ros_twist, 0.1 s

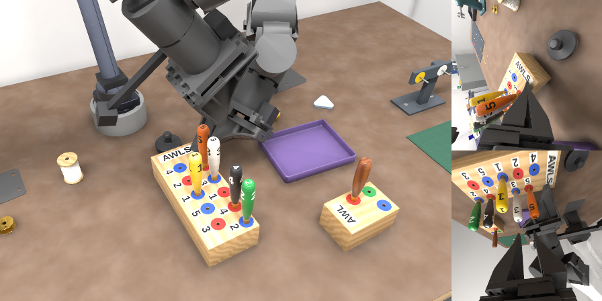R 258 56 159, 2 58 -81, -100 5 2, 25. L 194 60 55, 19 -71 -68, -25 63 -73, 0. Camera 632 -168 504, -61 40 -69, 54 84 0

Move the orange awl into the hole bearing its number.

right_twist: {linear: {x: -0.074, y: -0.002, z: -0.025}, angular: {x: -0.02, y: 0.03, z: 0.02}}
right_gripper: {position: 0.025}
left_twist: {linear: {x: 0.000, y: 0.000, z: 0.000}, angular: {x: 0.00, y: 0.00, z: 0.00}}
left_gripper: {position: 0.000}
